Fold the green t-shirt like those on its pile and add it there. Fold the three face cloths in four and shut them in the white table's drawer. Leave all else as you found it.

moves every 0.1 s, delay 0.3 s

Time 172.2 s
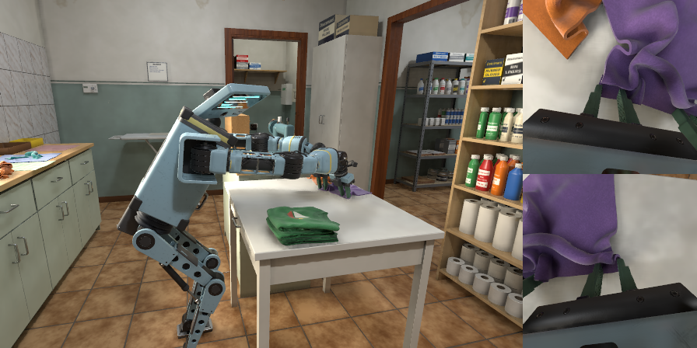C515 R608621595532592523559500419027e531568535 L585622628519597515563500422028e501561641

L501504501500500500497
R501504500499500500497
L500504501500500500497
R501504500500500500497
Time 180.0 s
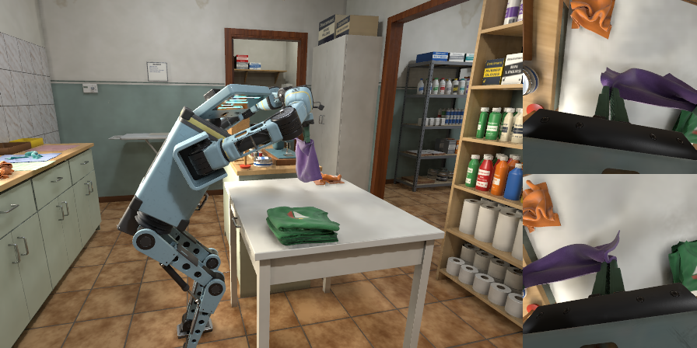C515 R557552589520598505523500403003e525526517 L545553634520598505523500403005e480518682

hold
hold
hold
hold
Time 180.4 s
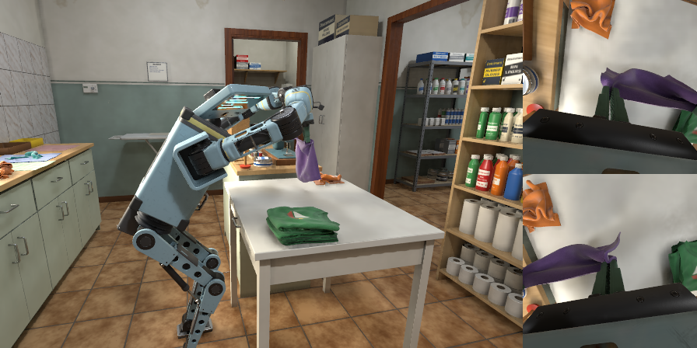C515 R557552589520598505523500403003e525526517 L545553634520598505523500403005e480518682

R508500501 L508500501
R516502502 L516501502
R524505503 L524505502500500499500
R529507503500501499500 L528507503
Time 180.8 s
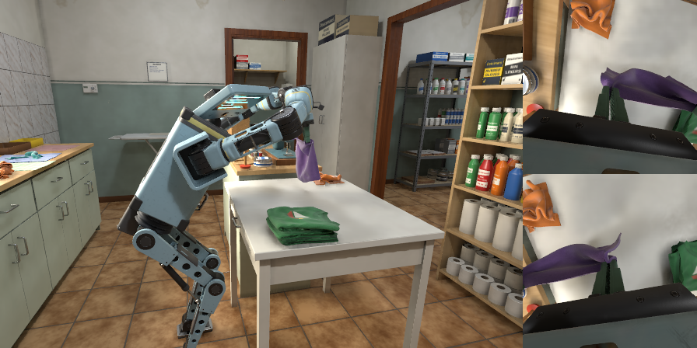C515 R558552589520598505523500403003e525526518 L547553634520598505523500403005e480518682

R527509502500501498500 L527509503501501498500
R523511501501500498500 L524511501
R519513500501500498500 L518513500
R514514499 L514514500500500498500
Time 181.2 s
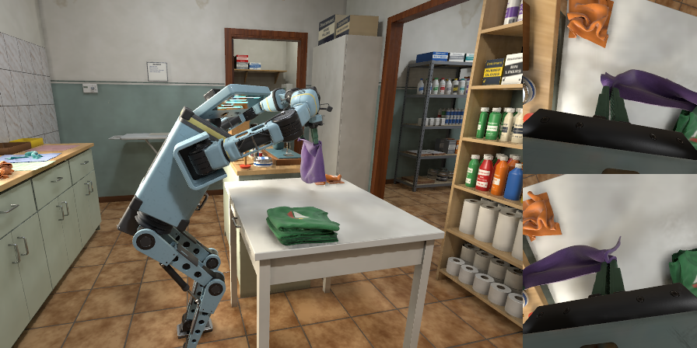C515 R569555590521598504522500403003e527528522 L558556635521598505523500403005e485521676

R508516499500500499500e502505497 L509516499
R504518497 L504518498
R502521496 L502521497
R501523495 L500523497
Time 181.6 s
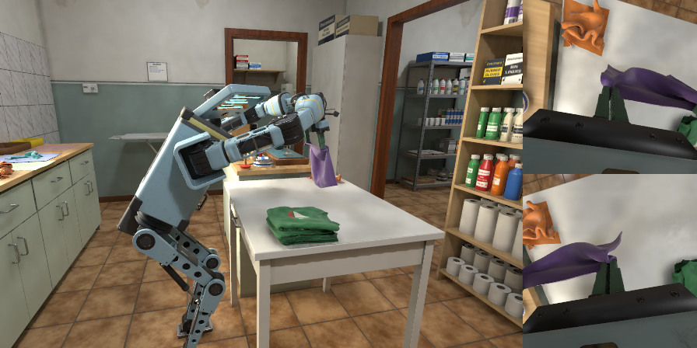C515 R576561590522597505523500403003e528532523 L564562635523597505522500403005e488525673

R497522495 L497523496
R492520495500500501500 L493521496500500501500e499504506
R487519495 L488519495
R484518494500501501500 L484517495499500501500
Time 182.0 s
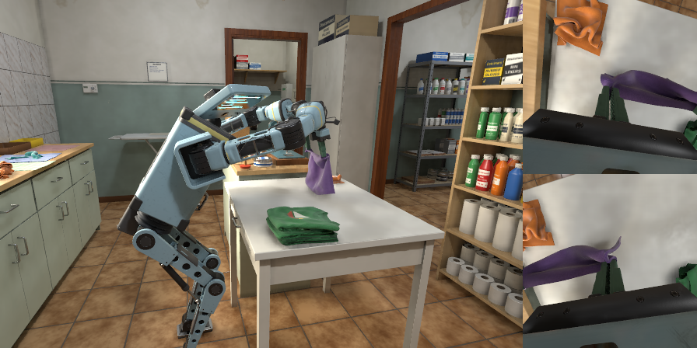C515 R576571588523597505523500403003e529537518 L564572633523597505522500403005e489529675

R481518494499500502500 L481517495
R480517494499500502500e499505486 L480517495500500502500
R481517494e499503488 L481518495500500502500
R483517495500500502500 L483518495500500502500
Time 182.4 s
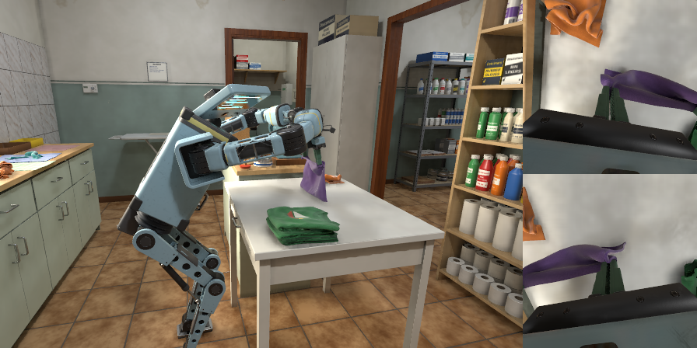C515 R569579585521598505523500403003e530541512 L558580631522597505523500403005e488530680

R483518495 L484517496500500502500
R483518496499500502500 L484518496499500502500
R484517496499501502500 L483517496499500502500
R483517496499500503500 L483517496500500502500
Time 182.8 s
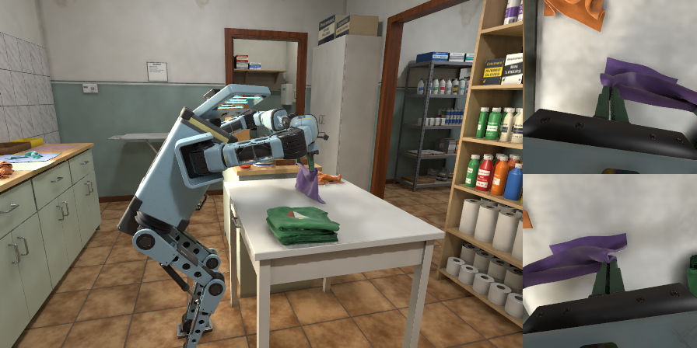C515 R561587583519598505523500403003e530543507 L550588629519598505523500403005e487533683

R483517495 L483518496500500502500
R483517495500500502500 L483518496499500502500
R483517496500501502500 L483516497499500502500
R482516496499501502500 L482516497500500502500
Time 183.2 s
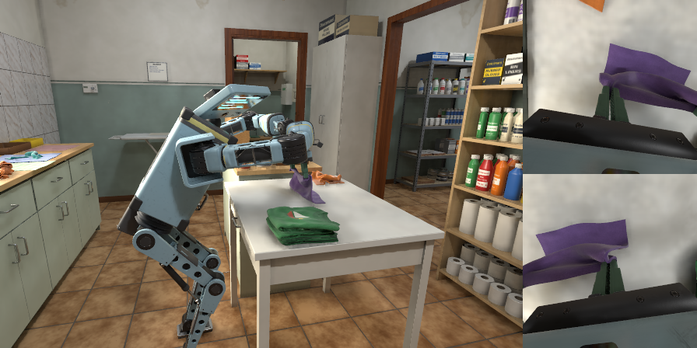C515 R553594581517599504523500403003e530547504 L542596627517599504523500403005e486536686

R482516495499500502500 L482516496500500502500e499501502
R482515495499500502500 L482516496500500502500e499503503
R482515495500500502500 L482515496500501502500e499505504
R481516496500500502500 L481516496499500502500
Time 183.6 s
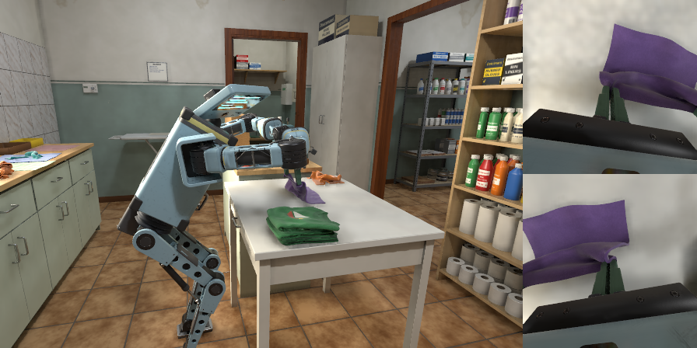C515 R545602580514599503522500403004e529551501 L534603625514599503523500403005e486538688

R481516495499500502500e499503495 L481516495499500502500
R481515495499500502500 L481516495500500502500
R480513495499500502500 L480514496500500502500
R479513495499500502500 L480512496500500502500
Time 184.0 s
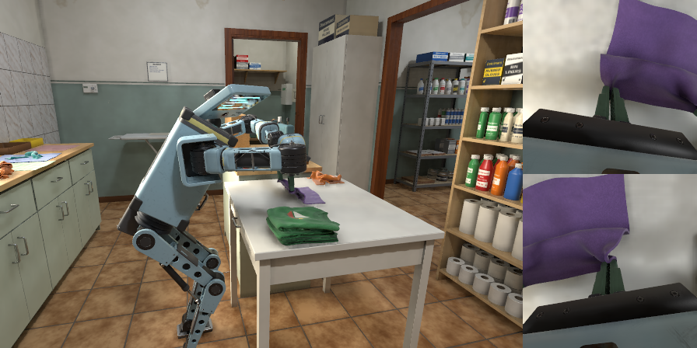C515 R537609578511599503523500403003e529554499 L526610623511599502523500403005e485540690

R480509495 L480510496
R479507494500500501500 L479508495500500501500
R478507494500500502500 L478506495499500501500
R478506494 L477506495
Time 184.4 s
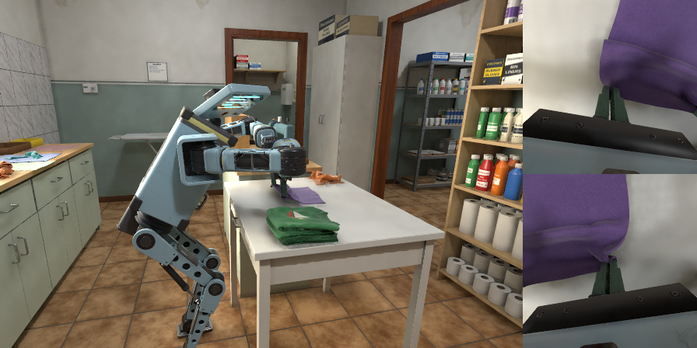C515 R528614576509600502523500403003e529556498 L517615621509600502523500403005e485542691

R477504494 L477505495500500502500
R477504494499501501500 L477504495e501496497
R481503495 L481503495e501495497
R486501496e500497501 L487501497e500499498
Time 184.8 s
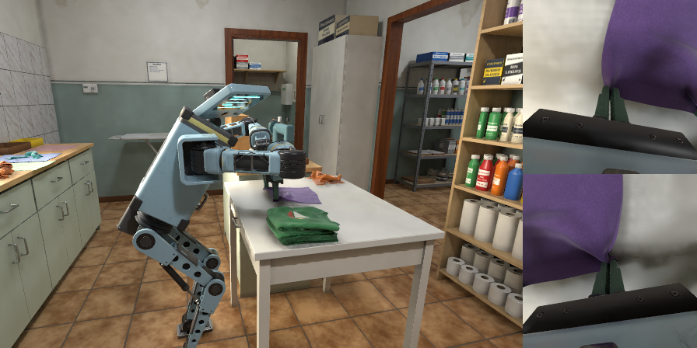C515 R518617573508600502523501403004e528558496 L507618619508600501523500403005e485544691

R493500498 L493500499
hold
hold
hold
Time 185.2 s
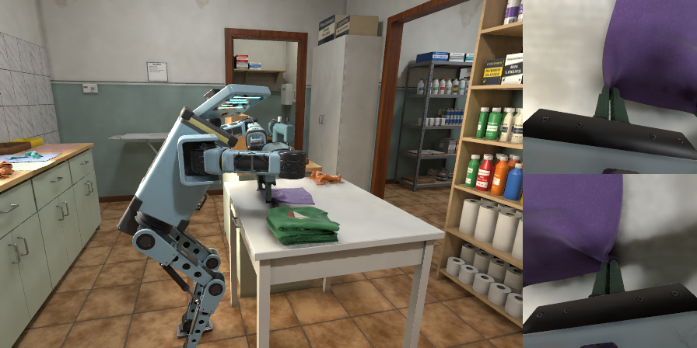C515 R512617572507600502522500402004e528558497 L501618617507600502523500403005e486543690

hold
R496500499500500501500 L496500499500501501500
R491500497 L491500498500501502500
R485500496499501502500 L487500497500501502500
R481500495499501503500 L484500496500501503500
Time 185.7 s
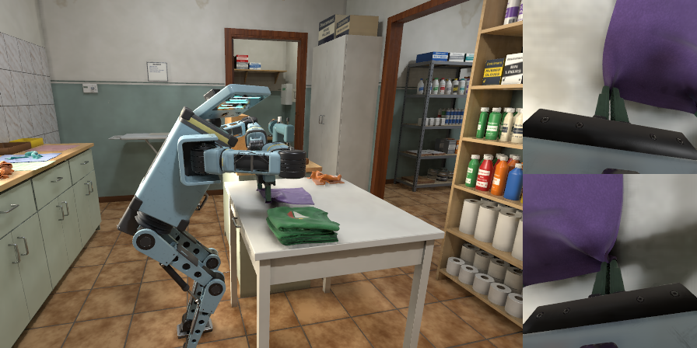C515 R511617572506600502522500402004e528558497 L500618617506600501522500403005e486543690

R480500495499501503500 L482501496499502503500
R481500495499502503500 L482501496499502503500
R484500496 L486500497500501503500
R489500496499501502500 L490500498
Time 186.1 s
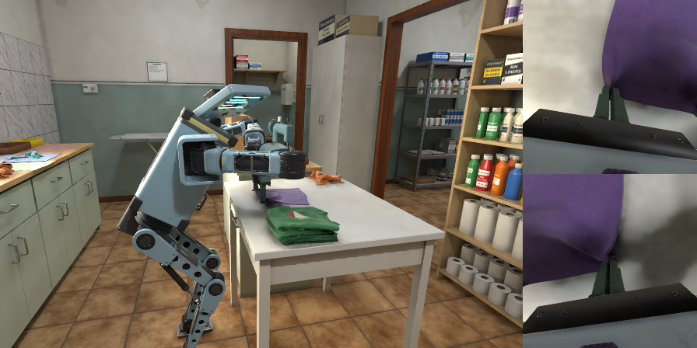C515 R504617570503600501521501402004e529559497 L493618615503600500520500402005e486543690

R494500498 L495500499
hold
hold
hold
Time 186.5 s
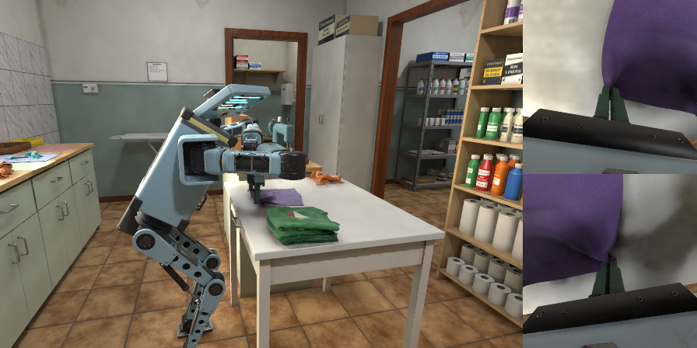C515 R498617569500600500519500402004e529559498 L489618614500600500519500402005e487544689

hold
R501496500499500501500 L501495500500501502500
R502490500499501502500 L503489501499502503500
R503484501499502504500 L507484502499502504500
R504481501499503505500 L509481502499503505500e495491505
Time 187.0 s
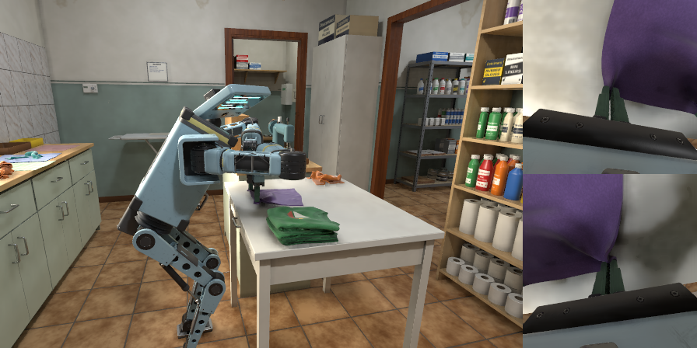C515 R499617569499600500519500402004e529559498 L489618614499600500519500402005e487543689

R506481502499504506500 L511480503499504506500e496492502
R506481502499505507500 L512480504499504507500e497495502
R507481503498505507500 L514481504499505507500
R507482503499505506500 L515482504500505507500
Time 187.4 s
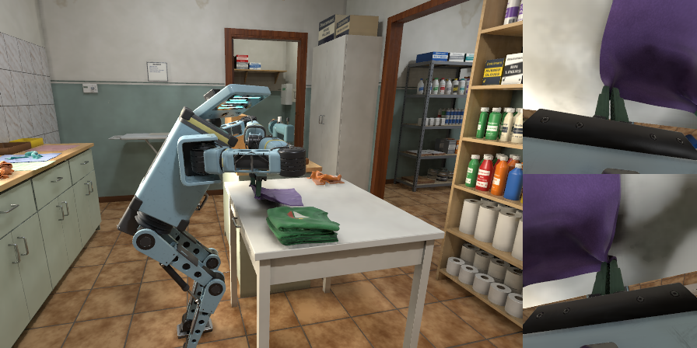C515 R500609569492600499515500401003e528555497 L493610615492600499514500401005e484540691

R508485503499505506500 L516485504500505507500
R510487502499504507500 L517487503499505507500
R513489502499502508500 L519489503499503507500
R517492502499501508500 L520491503500501507500
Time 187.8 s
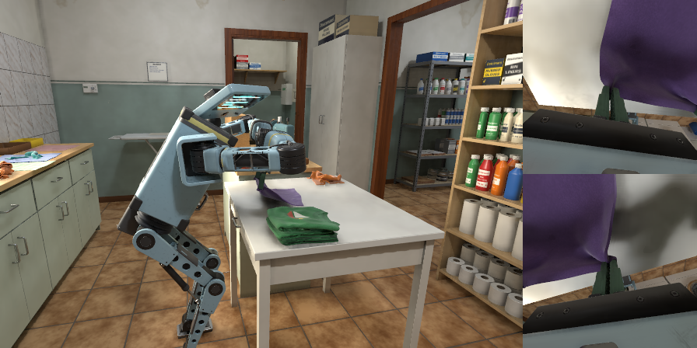C515 R504601571482598499507500400003e528553496 L499602617481598498507500400005e485540691

R520493501499501507500e500498500 L521493502500500508500
R523494501499500507500 L522494501500500508500e509500485
R524495501499500508500 L522495501500500507500
R523498501499500508500 L522497501500500507500
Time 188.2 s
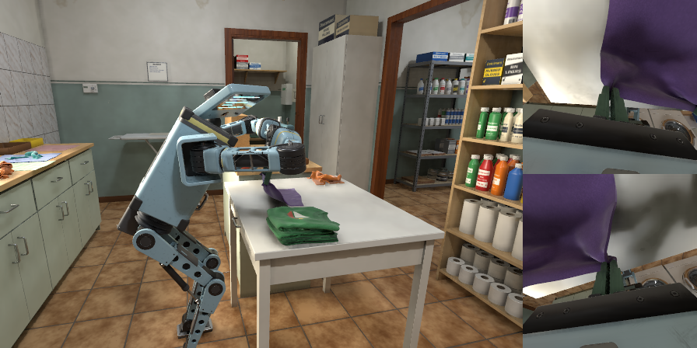C515 R511597571470595498505500400003e528553496 L508597618469595498505499400005e488541687

R522502501500500507500 L521502501500500508500
R520505501500500507500 L520505501500500507500
R520509501499500507500 L520509501500500507500
R519513502499500506500 L520513502500500507500
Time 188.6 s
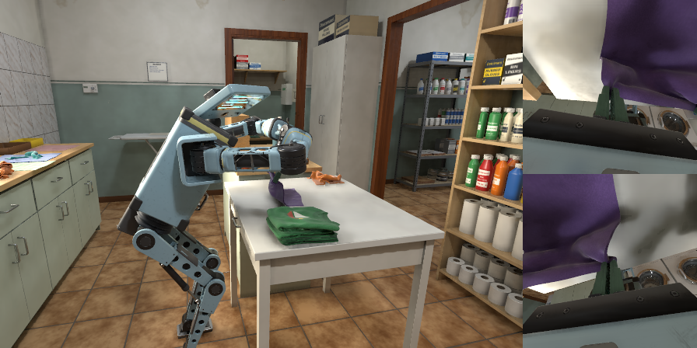C515 R521596572458591498506500400003e529555498 L518596618458591497505499400005e492543680

R518515502499500506500 L519515502500500507500
R518515501499500507500 L517515501500500506500
R517515501500501507500 L516516501500501506500e508510476
R515516501500500506500 L516516501500501506500e508507472
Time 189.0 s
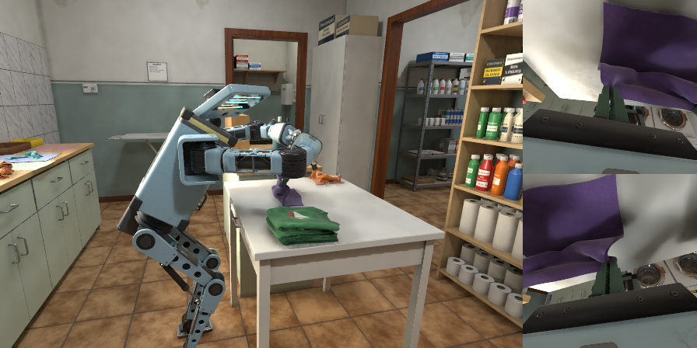C515 R529601572449586497506500400003e530559502 L527602619448585497505499400005e496550671

R514517500500500506500 L515517501500500506500e507511471
R513517500499500506500 L513518501500500506500
R510515501499500504500e502503512 L510515500500500505500
R506512501500500503500e501500507 L507511500500500503500
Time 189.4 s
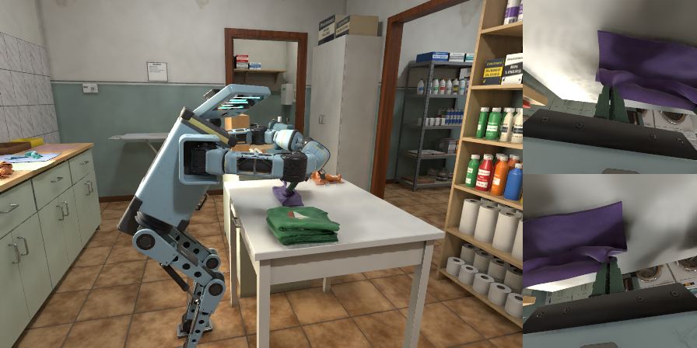C515 R536608573440580497505500400003e531564508 L533609619440580497505499400005e500554659

R503505500 L503506501
hold
L500500500
R500500500499500500500
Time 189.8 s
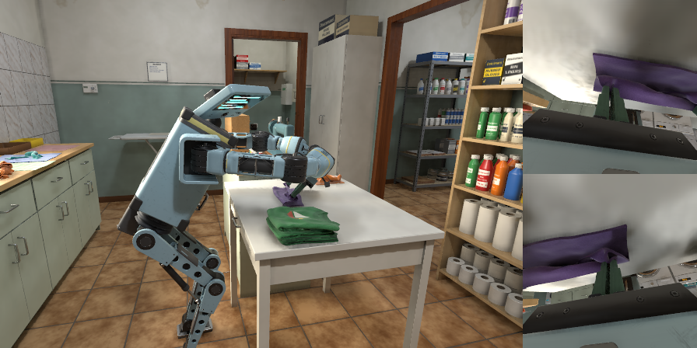C515 R540613573436577497506500400003e532565511 L537614619435576496505499400005e501560650

hold
R501500500500500500522 L500500500500500500521
hold
hold
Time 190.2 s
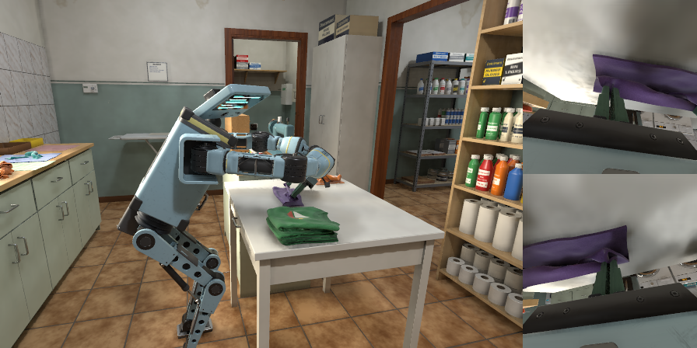C515 R540613573436577496506500400003e532565511 L537614619436576496505499400005e501560650

L501500500
R501499500500500499500 L501500500501500499500
L501500500
R501499501 L501499500500500499500
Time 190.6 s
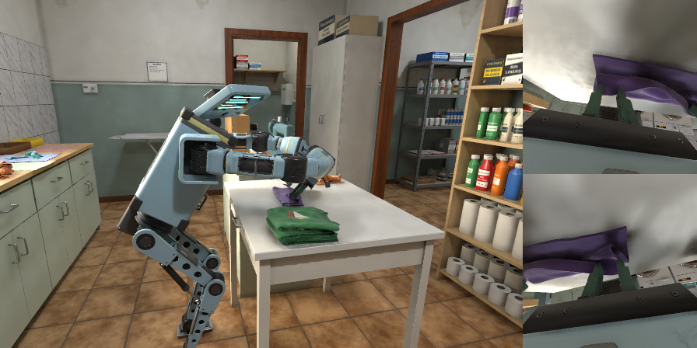C515 R540613573436577496505500400025e532565511 L537614619436576496505499400026e501560650

R501500501 L501499500500500499500
R501500500
R501500500500500499500
R500500500
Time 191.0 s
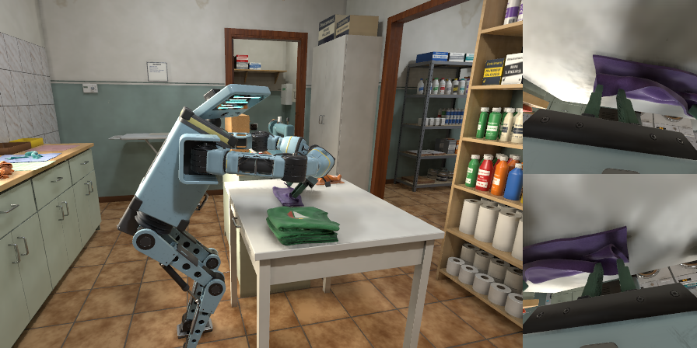C515 R540613573437577496505500400025e532565512 L537614619437577497505500400026e501560650

hold
hold
hold
R505499499500501498500 L505500501500500497500
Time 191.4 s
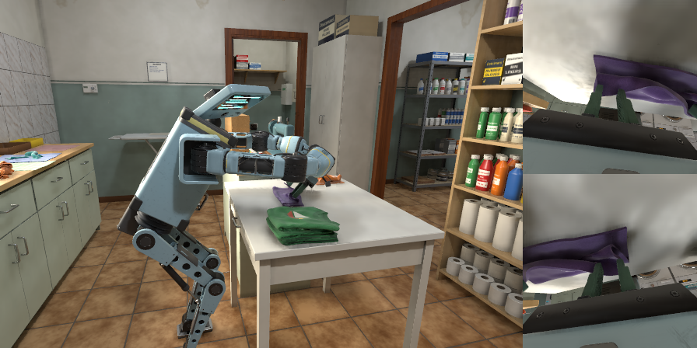C515 R540613573437578496505500400025e532565511 L537613619437578497505500400026e501560650

R511498497500501495500 L510499503500500494500
R514496496501500492500 L514496505501500492500
R515494495501500490500 L515494506501500490500
R514492495500500489500 L514491506501500488500
R512490496500500488500 L511489505500500488500
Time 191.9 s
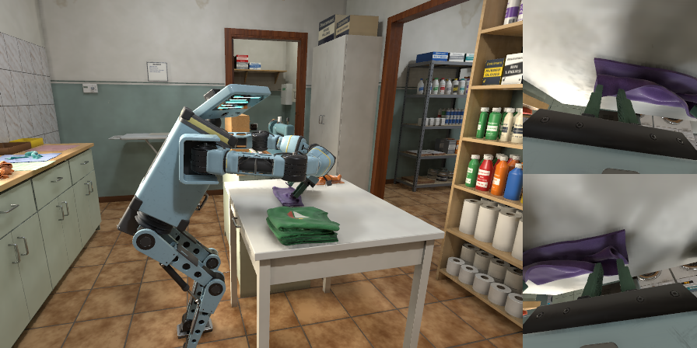C515 R544612572441581497505500400025e532563510 L540613620442581497505500400026e501558651

R509487497501500488500 L508487504500500489500
R506486497501500489500 L506486504501500489500
R503485499501500489500 L504485502501500489500
R501484500501500489500 L501484502500500489500
